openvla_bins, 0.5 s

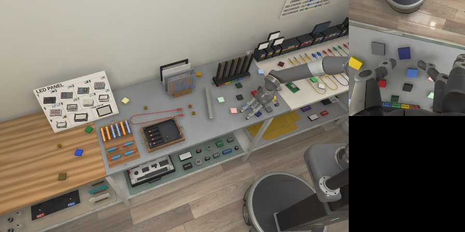R 550 -53 1540, -1 55 84, -87 41 -28, 56, tips 0 -40 176, 30 123 159, 0 38 178, -30 123 159. Base. Camera 1334, 0 -54 -84

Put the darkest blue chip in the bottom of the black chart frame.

132 142 155 129 130 131 78 128 132 128 128 128 128 128 124 128 128 128 128 128 128 128
